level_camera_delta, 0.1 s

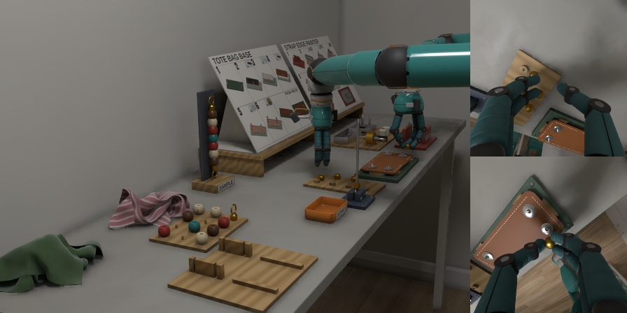R 483 417 1593, 0 100 -1, 95 0 32, 8, tips 0 -13 145, 12 11 146, -12 13 147. L 219 423 1481, 1 100 1, 7 -1 100, 26, tips 0 22 145, 12 -21 147, -12 -21 146. Base. Camera 484, -1 27 96, 100 3 0

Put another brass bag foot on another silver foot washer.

R500500500500500500492t500506497i500497499m500495498 L500500500500497500500t500500500i500500500m500500500 B500500500
